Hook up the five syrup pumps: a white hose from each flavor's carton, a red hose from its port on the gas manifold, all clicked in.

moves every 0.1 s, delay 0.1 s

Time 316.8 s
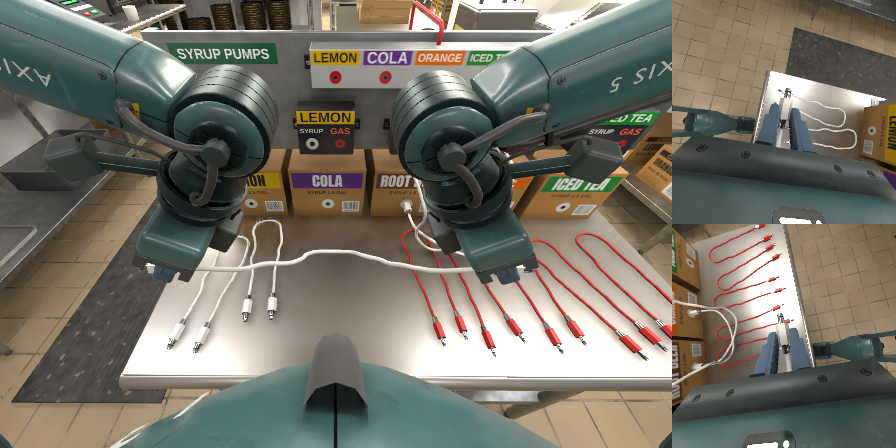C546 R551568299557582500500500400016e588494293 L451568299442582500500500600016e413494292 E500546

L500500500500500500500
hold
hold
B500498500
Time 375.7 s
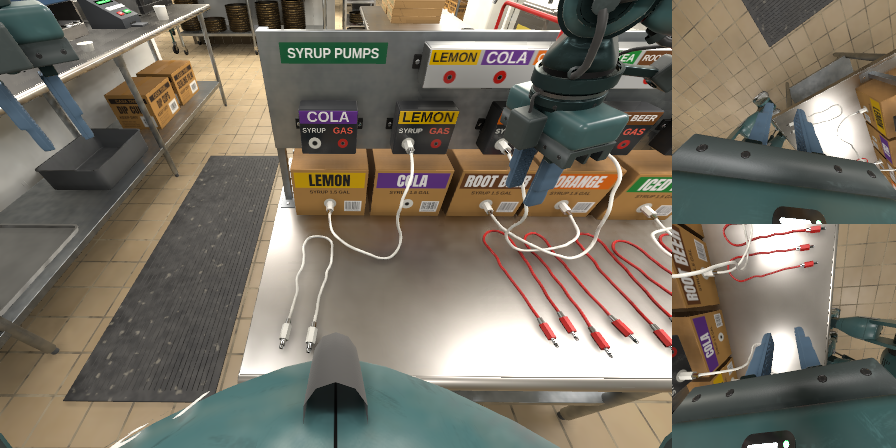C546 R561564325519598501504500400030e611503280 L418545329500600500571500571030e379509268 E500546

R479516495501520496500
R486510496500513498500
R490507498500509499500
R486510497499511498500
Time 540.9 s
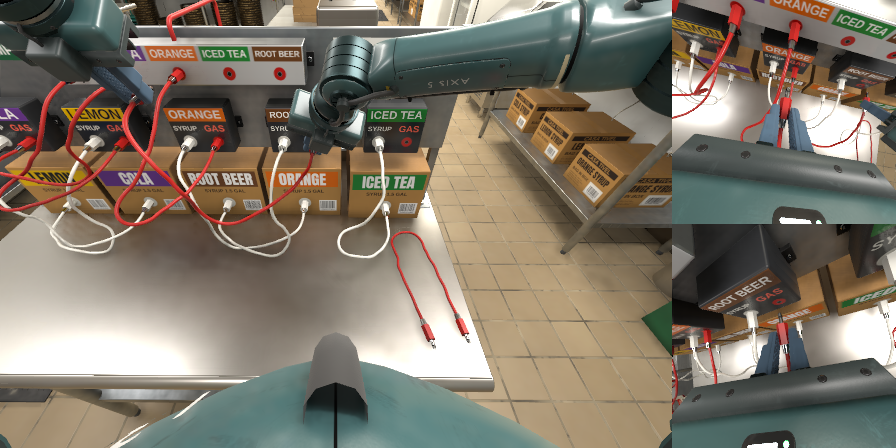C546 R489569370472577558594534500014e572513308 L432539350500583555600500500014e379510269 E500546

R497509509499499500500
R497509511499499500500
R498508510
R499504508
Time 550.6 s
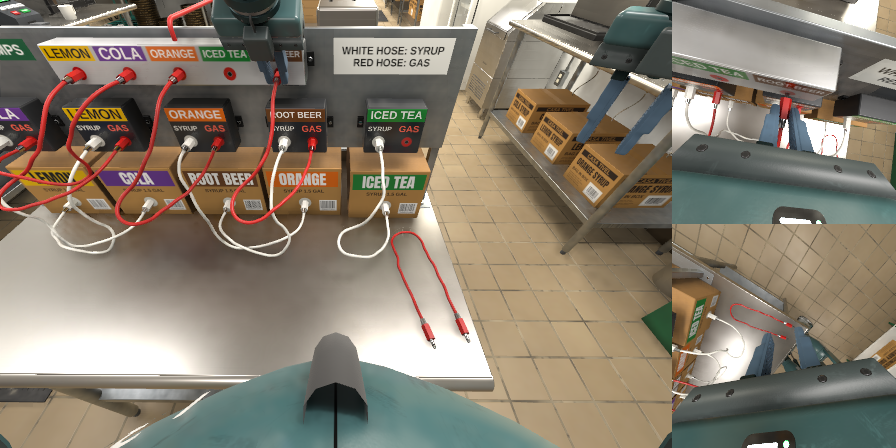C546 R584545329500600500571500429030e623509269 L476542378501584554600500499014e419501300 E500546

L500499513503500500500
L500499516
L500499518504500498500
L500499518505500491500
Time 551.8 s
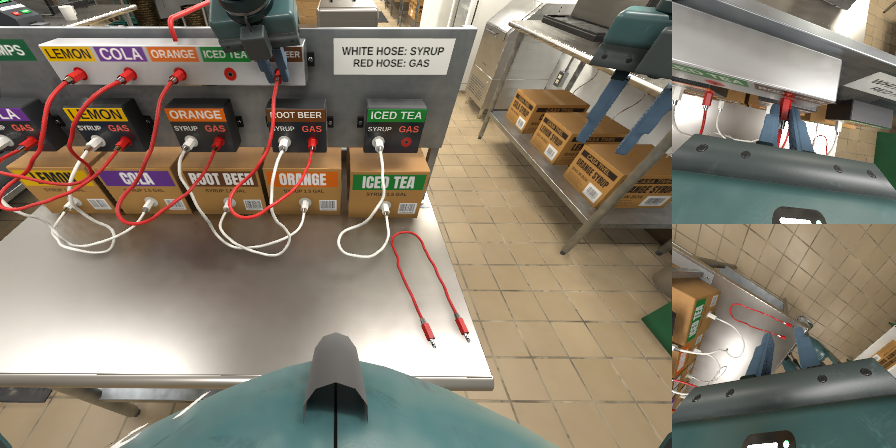C546 R584544330500600500571500429030e623509269 L476542381503584553600497499014e419502301 E500546

L500498512504500503500
hold
hold
L500498513504500492500
L500499515504500484500
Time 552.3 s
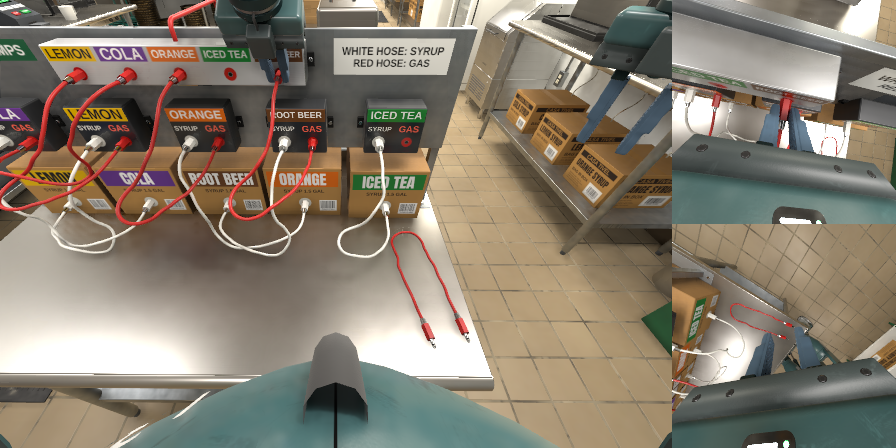C546 R584544330500600500571500429030e623509269 L476542381500585553600500499014e421502301 E500546

L500498515504500480500
L500498515504499483500
L500499514504499496500
L500499513504500510500
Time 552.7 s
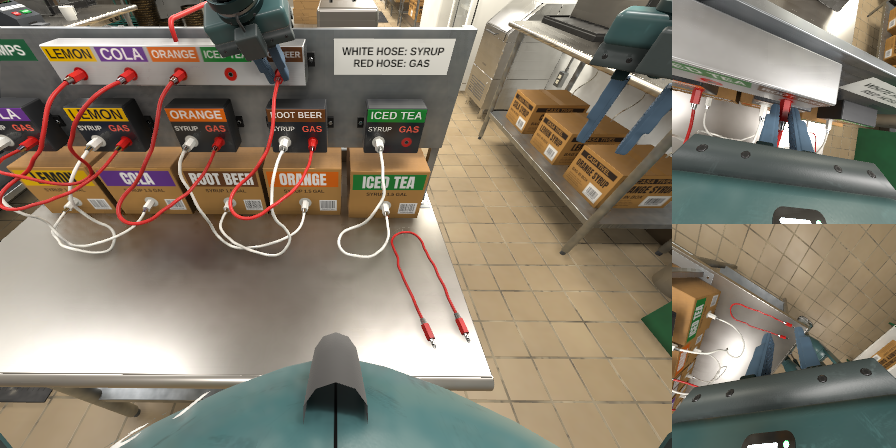C546 R584544330500600500571500429030e623510269 L476542381520582553597477500014e413507301 E500546

L501499513504500517500
L501499513504500517500
L501499508504501510500
L501500503503501503500
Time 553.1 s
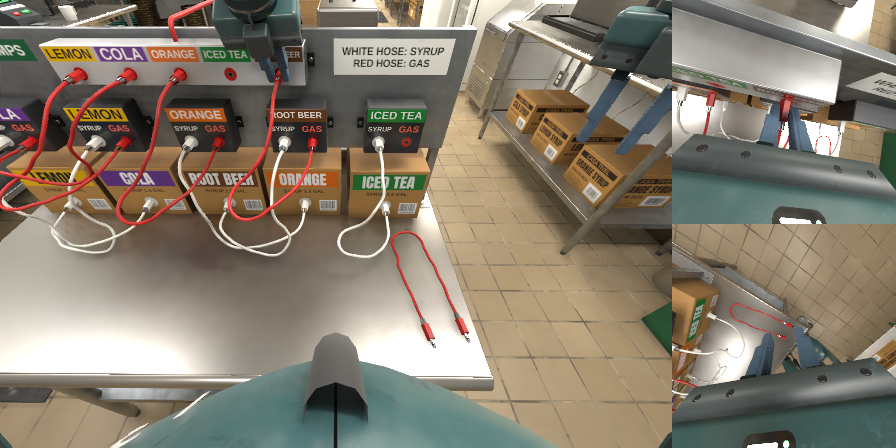C546 R584544330500600500571500429030e623509269 L476542381501585553600499500014e421502302 E500546

L501500500501501500500
L501500498
L501500498
hold
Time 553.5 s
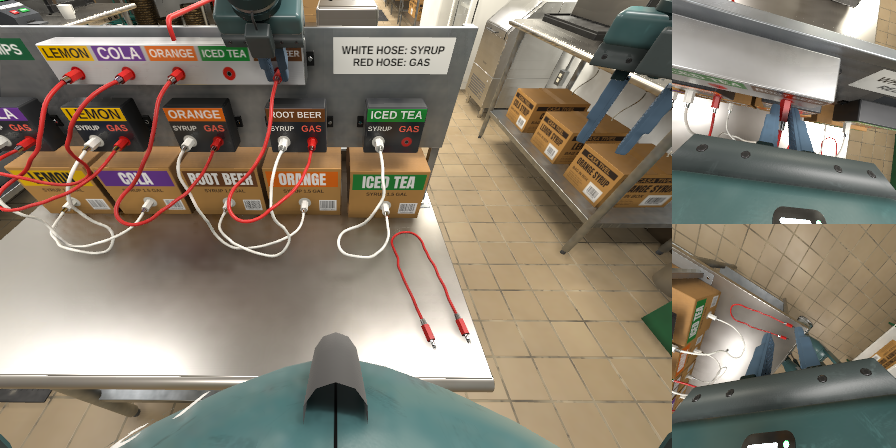C546 R584545329500600500571500429030e622509268 L476542380500584554600500500014e420502300 E500546

hold
L501499504501500500500
L501499510502500499500
L500498513502500492500
L500498515503500484500
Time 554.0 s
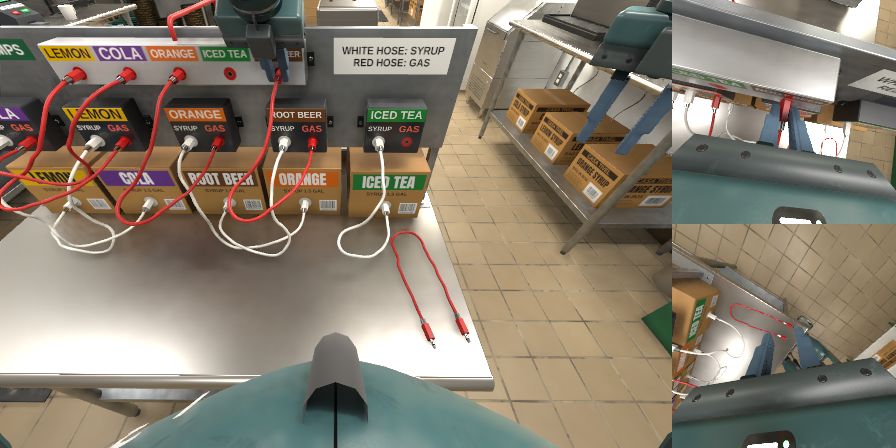C546 R584544330500600500571500429030e623509269 L476542382501584554600499500014e420503302 E500546

L500499515504500481500
L500499514504500483500
L500500514504500496500e496500498
L500500514505499510500e514490501
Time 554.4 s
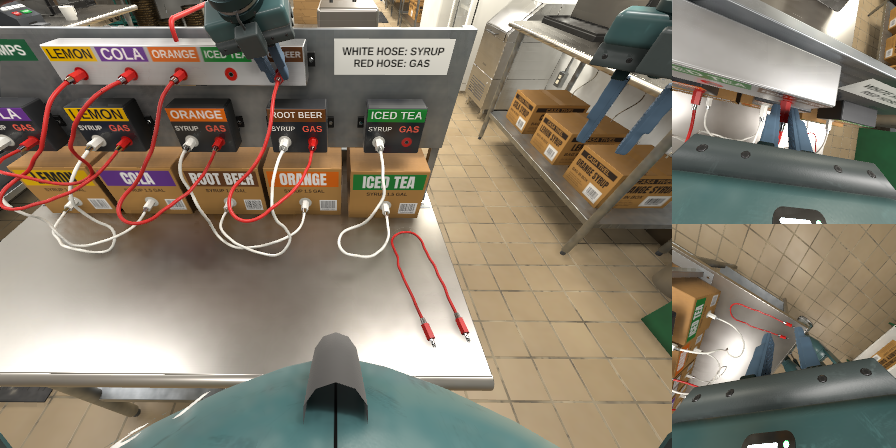C546 R584544330500600500571500429030e623509269 L476542382521583552597476499012e413506301 E500546

L501500514505499517500
L501500514505500515500
L500500514505500502500
L500500514505500491500
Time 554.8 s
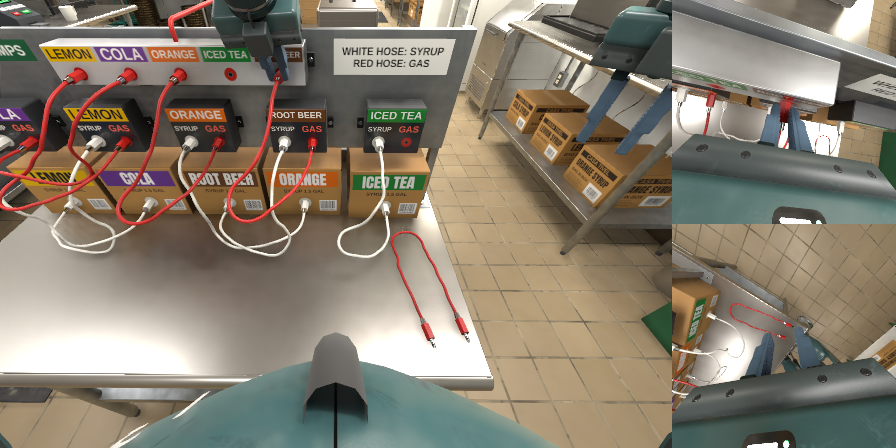C546 R584544330500600500571500429030e623510269 L476542382503585553600496499012e420503302 E500546

L500500514505500497500
L501500513504500509500
L501500508503500510500
L500501503
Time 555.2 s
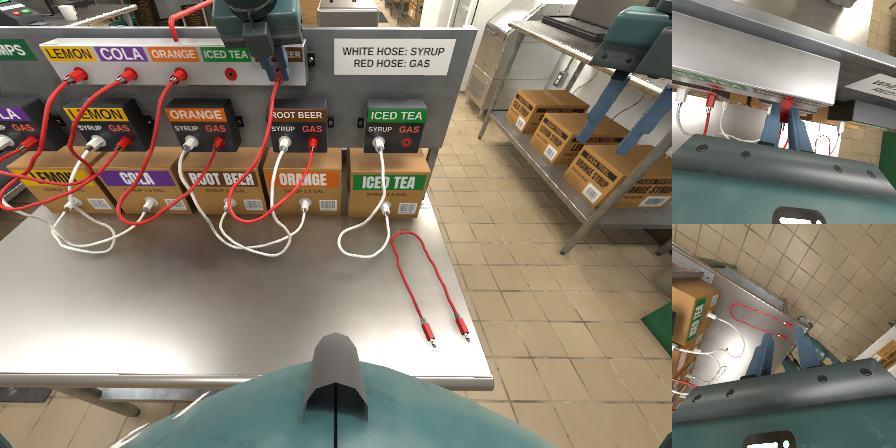C546 R584544330500600500571500429030e623509269 L476542382501585553600499499012e421502302 E500546

L500501500502500499500
L501501498
L501501498500500500500
hold
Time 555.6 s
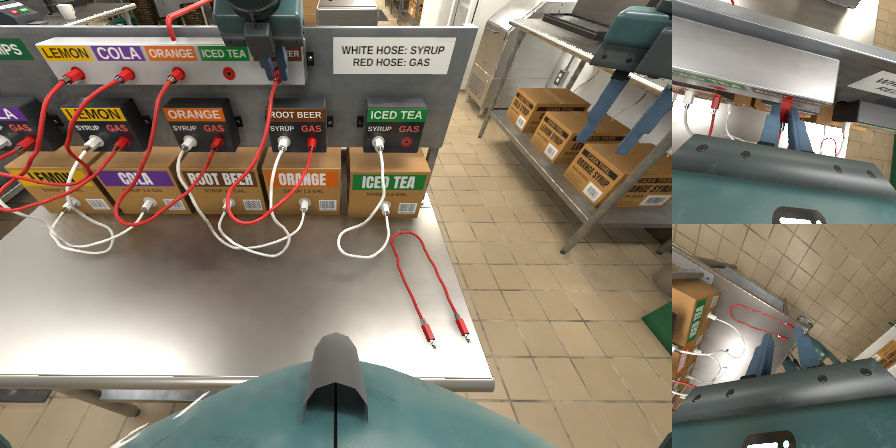C546 R584545329500600500571500429030e622509268 L476542381501584554600499500012e420502300 E500546

hold
L501500504500501500500
L501499510501501499500
L500499513502500492500
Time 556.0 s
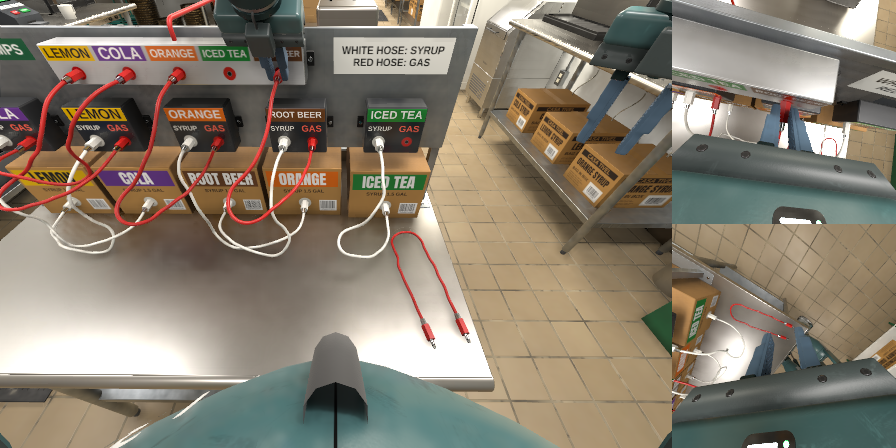C546 R584544330500600500571500429030e623509269 L476542382501584554600499499012e421502302 E500546

L500499515503500485500
L500499515504500480500
L500499515504499482500
L500499515505499496500
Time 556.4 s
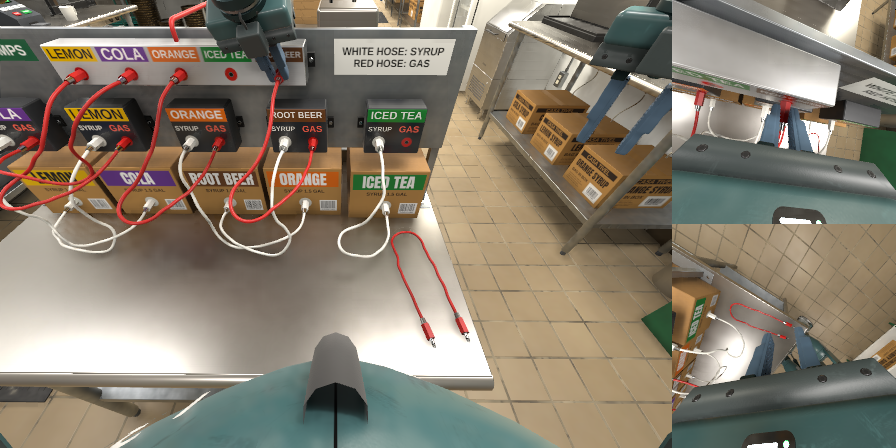C546 R584544330500600500571500429030e623510269 L476542382518583553598479499012e415506301 E500546

L500499515505499510500
L500499515505499516500
L501499515505500515500
L501499516505500503500
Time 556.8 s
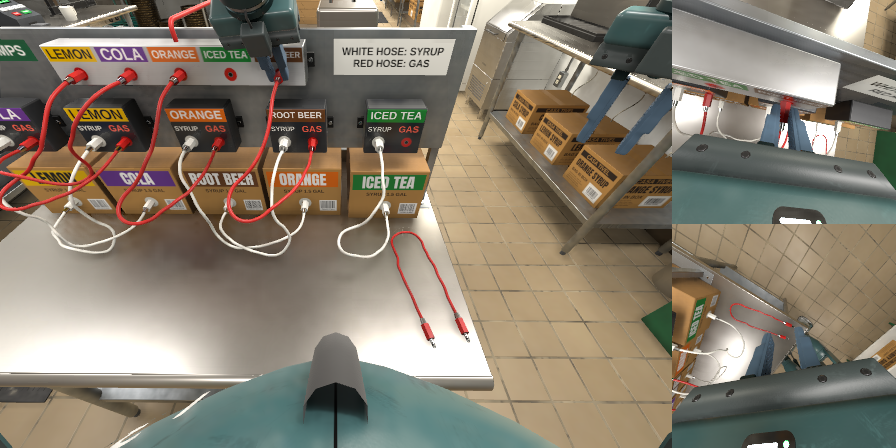C546 R584544330500600500571500429030e623509269 L476542382504585553600496499012e420503302 E500546

L500499516505500491500
L500499516505500496500
L500499515505500508500
L501499510504500509500e512491500
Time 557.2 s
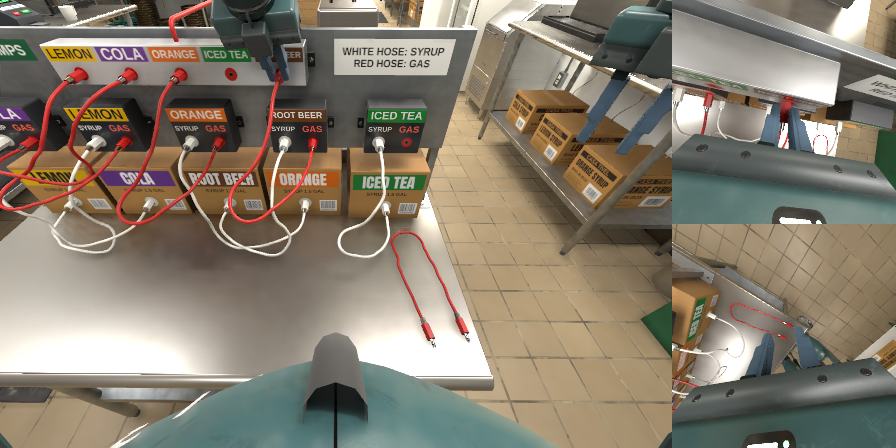C546 R584544330500600500571500429030e623510269 L476542382504585553600496499012e420504302 E500546

L501500504503500504500
L501500501502500500500
L501500499
L501500499
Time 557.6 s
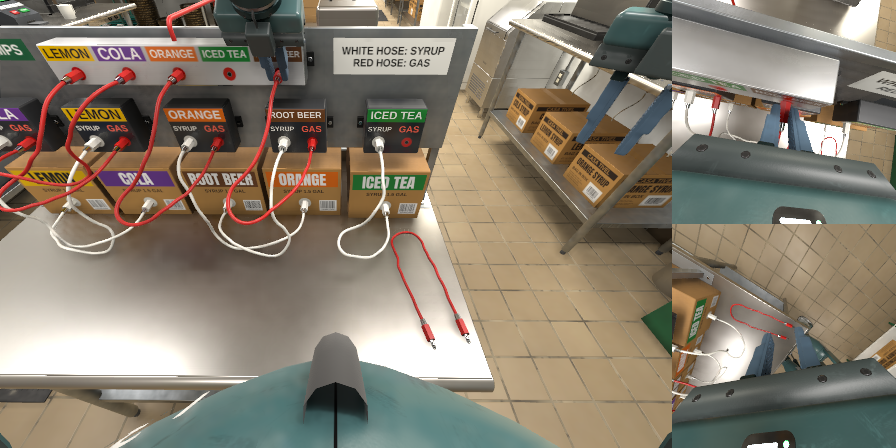C546 R584545329500600500571500429030e623509268 L476542381500584554600500500012e420502300 E500546

hold
L501500499
hold
L501500498500501500518
hold
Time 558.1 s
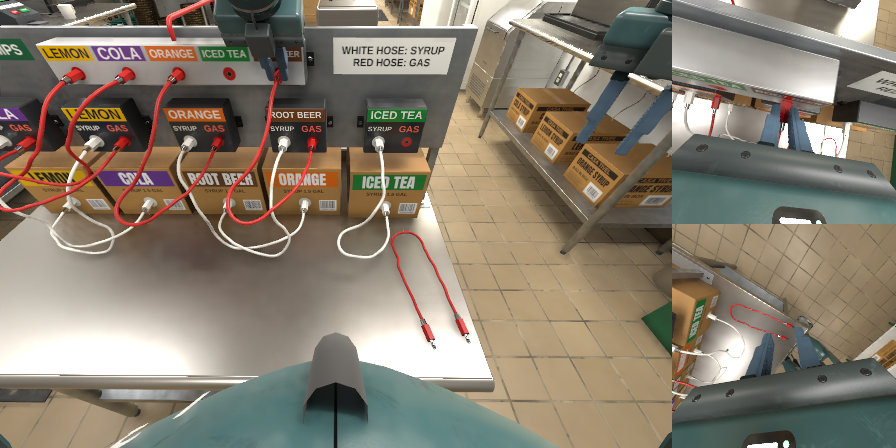C546 R584545329500600500571500429030e623509268 L476542381501584554600500499017e420502300 E500546

L500500499500500500500
hold
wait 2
L500499500
L500495497
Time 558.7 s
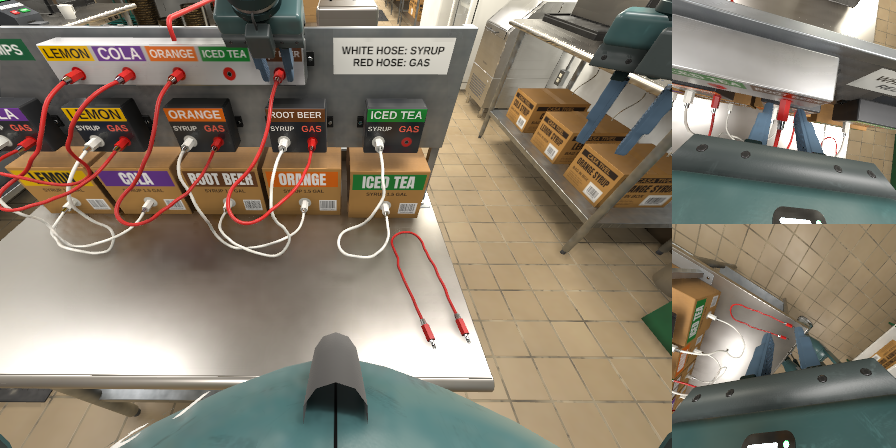C546 R584545329500600500571500429030e622509268 L476542380501584554600500499030e420502300 E500546

L499489493
L497481485499499500500
L492477479498497500500
L482484475496494500500
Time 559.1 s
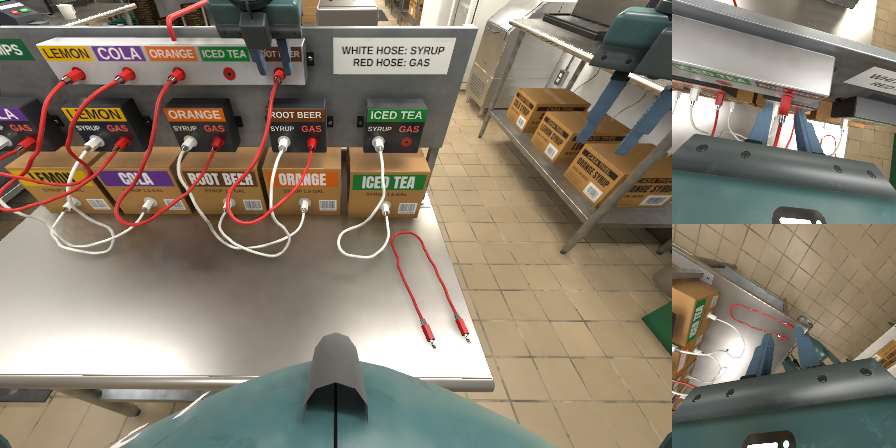C546 R584545329500600500571500429030e622509268 L475536376500585553600500500030e418498297 E500546

L471496474493490499500
L462505472490487499500
L459509472489486499500
L465508476491487499500e479500486
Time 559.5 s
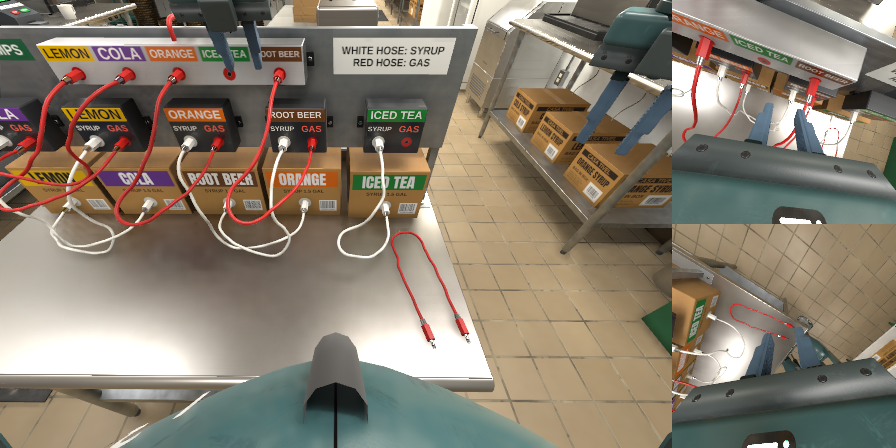C546 R584545329500600500571500429030e623509268 L464534366495589545599499513030e410497293 E500546

L475507481493490499500
L484504488495494499500
L489503492496496499500
L486503490496495499500
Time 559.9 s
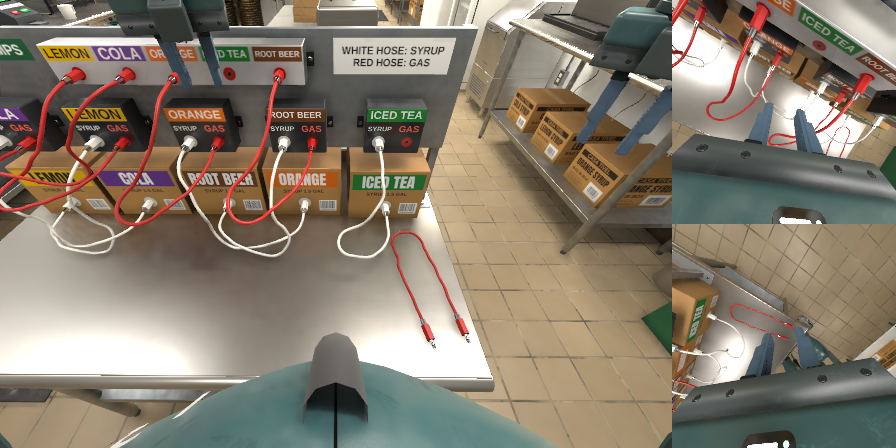C546 R584545329500600500571500429030e622509268 L452537357490594534596500528030e403497288 E500546

L479505485495492498500
L474506481493490497500
L473506479492489497500
L479505484494492498500
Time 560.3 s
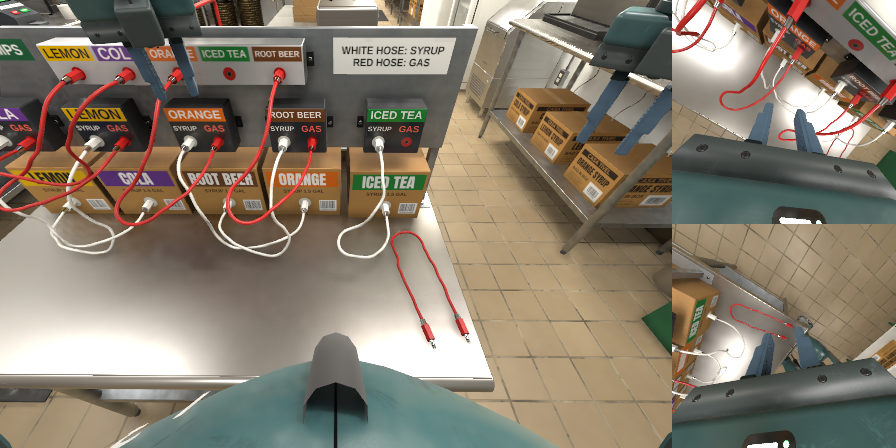C546 R584545329500600500571500429030e623509268 L442539350490597524591499541030e395500283 E500546

L486503489496494499500
L488502490497495499500
L485503488496494498500
L477505482494490496500e485505485
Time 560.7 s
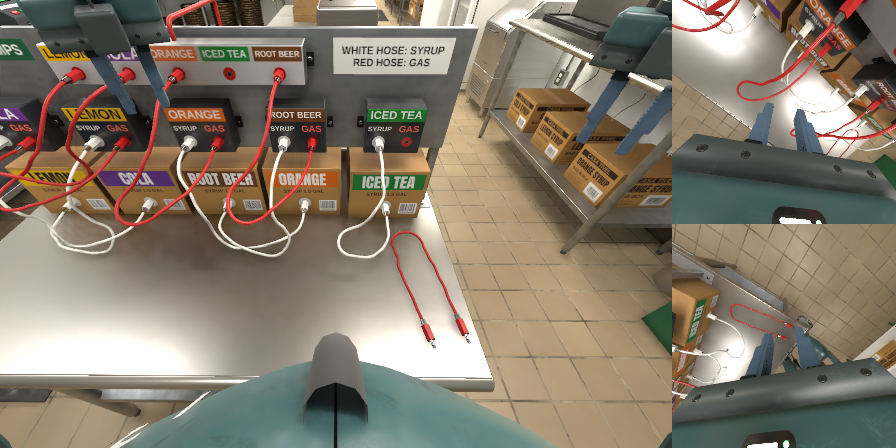C546 R584545329500600500571500429030e622509268 L435541344490598517587500549030e390502280 E500546

L470507475492487495500
L468507473492486494500
L471506475493487494500
L479504481494491496500
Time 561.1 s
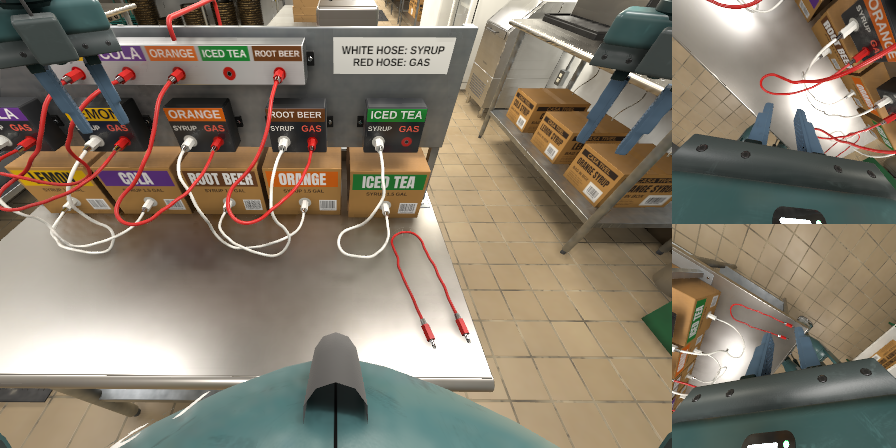C546 R584545329500600500571500429030e622509268 L424543335495600506578500563030e383506273 E500546

L487503488496494497500
L494501495
hold
hold
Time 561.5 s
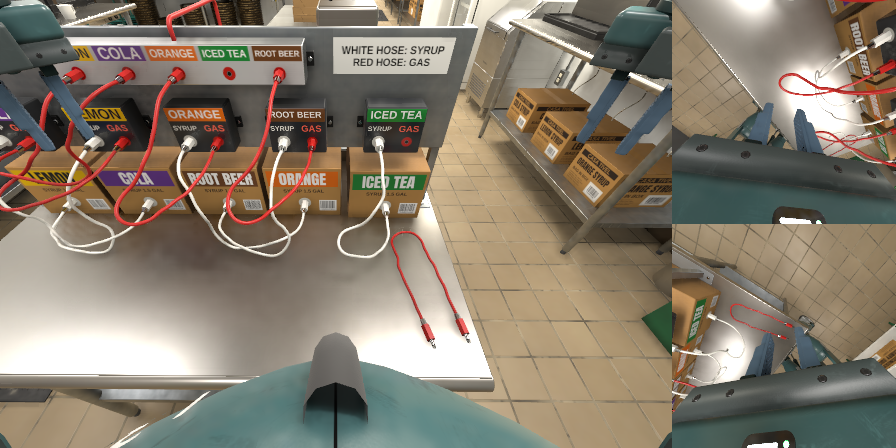C546 R584545329500600500571500429030e623509268 L418544329500600500571500571030e379510268 E500546

hold
B500499500
B500493500
B500486500
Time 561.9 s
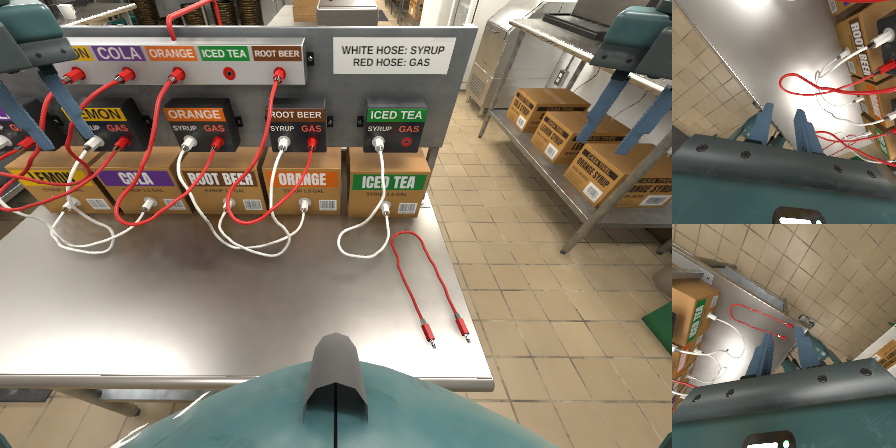C546 R584545329500600500571500429030e623509268 L418544329500600500571500570030e379510268 E500546

B500479500
B500473499
B500469499
B500468500
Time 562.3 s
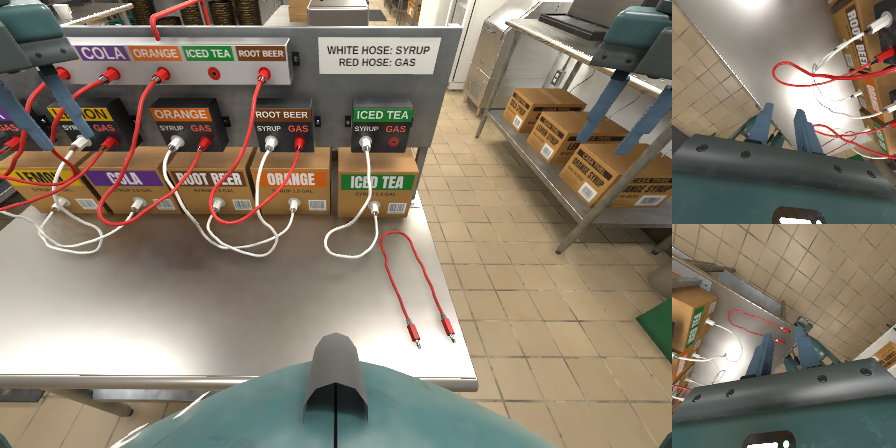C546 R584545329500600500571500429030e624509268 L418544329500600500571500570030e381510268 E500546

B500468500
B500469500
B500472499
B500478499
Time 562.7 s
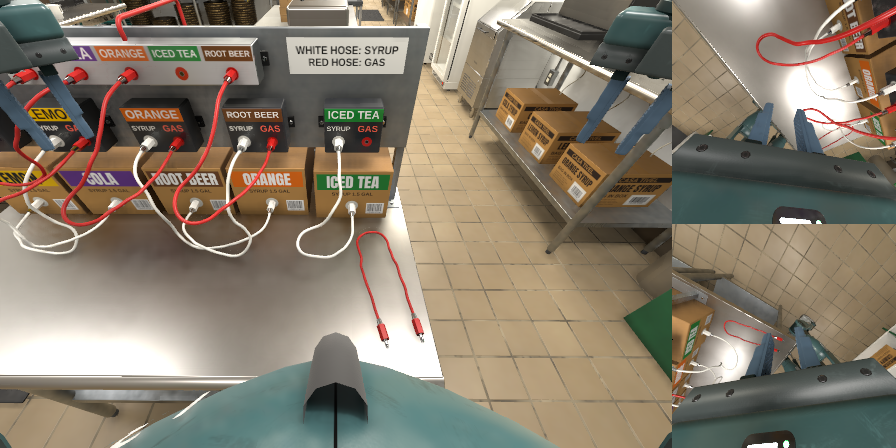C546 R584545329500600500571500429030e624509268 L418544329500600500571500570030e380510268 E500546

B500485500
B500492500
hold
hold
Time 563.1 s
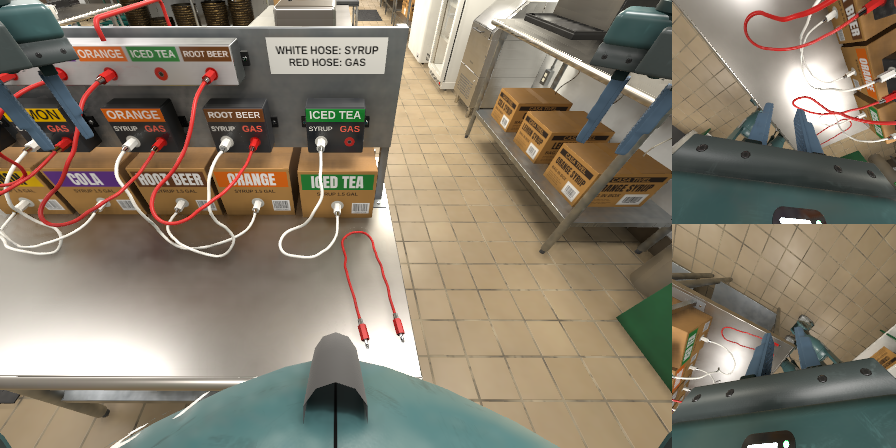C546 R584545329500600500571500429030e622509268 L418544329500600500571500570030e379509268 E500546

hold
hold
hold
L505501498501497501500
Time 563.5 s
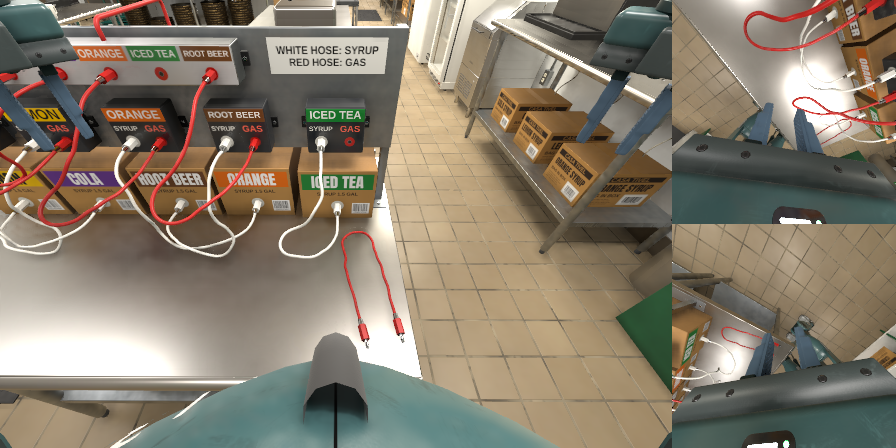C546 R584545329500600500571500429030e622509268 L418544329500600500571500570030e379510268 E500546

L512501495501492501500
L524502490502486502500
L536504486503480504500
L547506482503473506500e516480510
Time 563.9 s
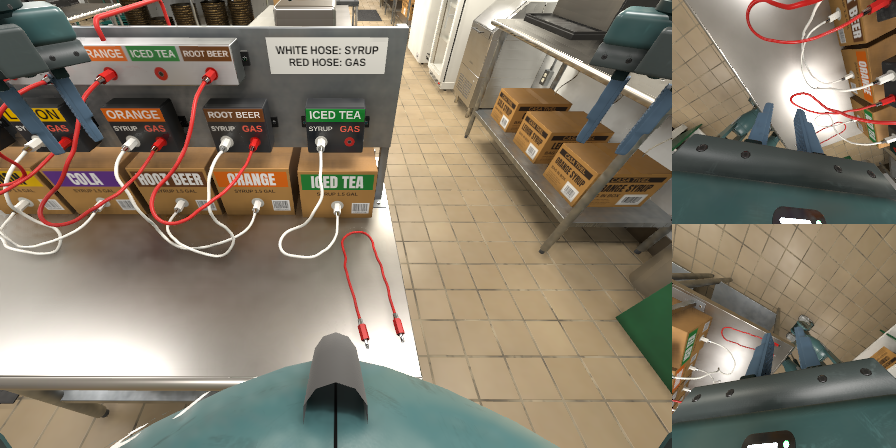C546 R584545329500600500571500429030e623509268 L425545326497600502559500581030e381507269 E500546

L553507479503467507500e525472515
L555509478503465507500e534469519
L554512479502465507500e541469522
L545512483501470506500
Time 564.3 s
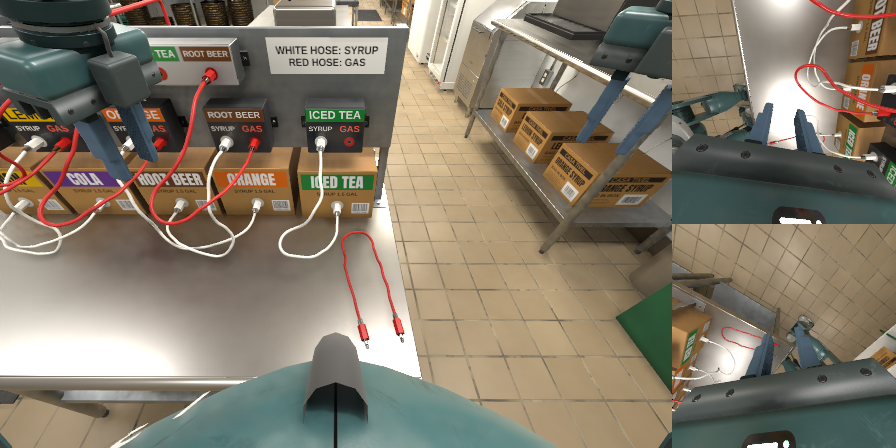C546 R584545329500600500571500429030e622509268 L448548317484599502515500599030e395494278 E500546

L535511487500476505500
L523508492500484503500
L515505496500490501500
L514506496499490501500
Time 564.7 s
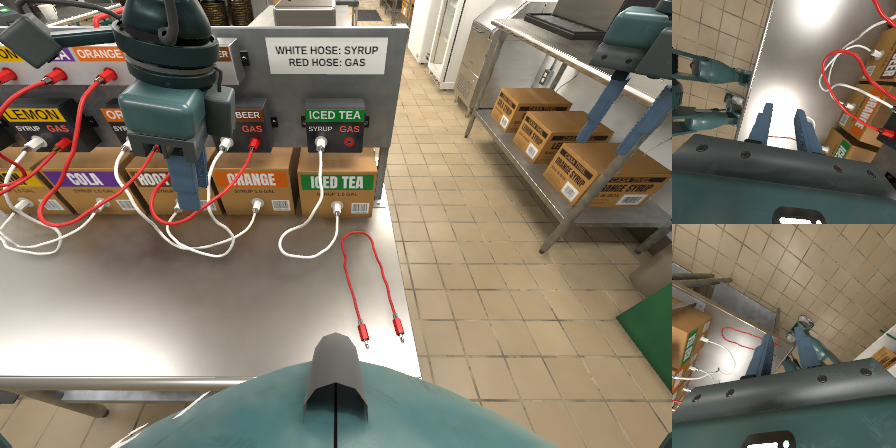C546 R584545329500600500571500429030e622509268 L461553312477597497484500599030e407489283 E500546

L519509494499486502500
L529515492499479504500e535492513
L537521490498473506500e546494517
L538525490496471506500e547500519
